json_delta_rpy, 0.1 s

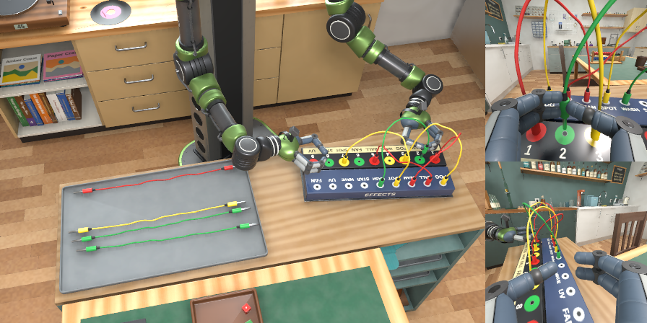R 522 -85 166, 78 60 -14, 62 -78 8, 22, tips 0 -20 130, 12 19 131, -12 19 131. L 659 210 105, 85 -52 -12, -53 -84 -8, 4, tips 0 8 125, 12 -12 130, -12 -13 130. Base. Camera 1020 -772 1269, -47 36 -81, 61 79 0

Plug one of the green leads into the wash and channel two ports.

{"left": {"position": {"x": 0.1, "y": -0.2, "z": -2.8}, "rotation": {"roll": 0.0, "pitch": -0.3, "yaw": 0.0}, "grip": 0.00}}
